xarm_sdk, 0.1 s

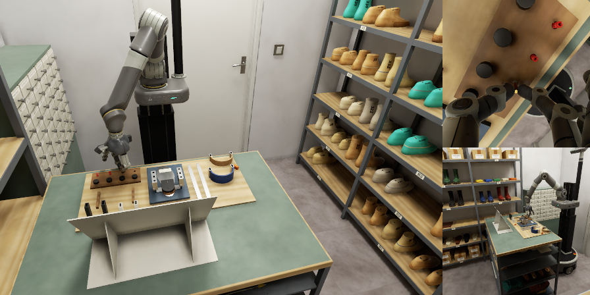R 472 -203 53, -5 -3 -100, -87 -49 6, 3, tips 0 -15 175, 30 104 172, 0 12 178, -30 104 172. Base. Camera 1594 -71 858, -80 25 -55, 27 96 4
arm.set_servo_cartesian([472.4, -202.8, 53.1, 176.3, -0.2, -60.8])
arm.set_gripper_position(16)
arm.move_thumb(0.0, -14.5, 175.3)
arm.move_index(30.3, 104.1, 172.0)
arm.move_middle(0.0, 11.6, 177.6)
arm.move_ring(-30.3, 103.5, 171.7)
base.move(0.0, 0.0, 0.0)

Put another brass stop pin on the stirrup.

arm.set_servo_cartesian([485.3, -189.6, 79.5, 176.3, -0.2, -60.7])
arm.set_gripper_position(0)
arm.move_thumb(0.0, -10.5, 173.8)
arm.move_index(30.3, 98.0, 175.2)
arm.move_middle(0.0, 5.0, 175.1)
arm.move_ring(-30.3, 96.5, 175.2)
base.move(-0.2, 0.0, 0.0)
